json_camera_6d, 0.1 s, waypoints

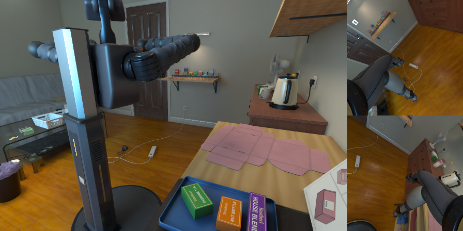R -126 -264 1213, 1 95 31, 63 -24 74, 96, tips 15 -12 123, 21 106 124, 4 106 125, -13 107 122, -28 104 102. L -482 -320 1351, 1 95 31, -63 24 -74, 96, tips 15 12 123, 21 -106 124, 4 -106 125, -13 -107 122, -28 -104 102. Base. Camera 1154, -1 -95 -31
{"right": {"position": [-0.126, -0.264, 1.213], "rotation": [-0.779, -0.187, 0.598, 0.627, -0.245, 0.740], "gripper": 0.096, "thumb": [0.015, -0.012, 0.123], "index": [0.021, 0.106, 0.124], "middle": [0.004, 0.106, 0.125], "ring": [-0.013, 0.107, 0.122], "little": [-0.028, 0.104, 0.102]}, "left": {"position": [-0.482, -0.320, 1.351], "rotation": [0.780, 0.186, -0.598, -0.626, 0.245, -0.740], "gripper": 0.096, "thumb": [0.015, 0.012, 0.123], "index": [0.021, -0.106, 0.124], "middle": [0.004, -0.106, 0.125], "ring": [-0.013, -0.107, 0.122], "little": [-0.028, -0.104, 0.102]}, "base": [0.000, 0.000, 0.000]}

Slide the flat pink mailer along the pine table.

{"right": {"position": [-0.126, -0.264, 1.212], "rotation": [-0.779, -0.187, 0.598, 0.627, -0.245, 0.740], "gripper": 0.096, "thumb": [0.015, -0.012, 0.123], "index": [0.021, 0.106, 0.124], "middle": [0.004, 0.106, 0.125], "ring": [-0.013, 0.107, 0.122], "little": [-0.028, 0.104, 0.102]}, "left": {"position": [-0.484, -0.320, 1.351], "rotation": [0.780, 0.187, -0.598, -0.626, 0.245, -0.740], "gripper": 0.096, "thumb": [0.015, 0.012, 0.123], "index": [0.021, -0.106, 0.124], "middle": [0.004, -0.106, 0.125], "ring": [-0.013, -0.107, 0.122], "little": [-0.028, -0.104, 0.102]}, "base": [0.086, 0.000, -0.002]}
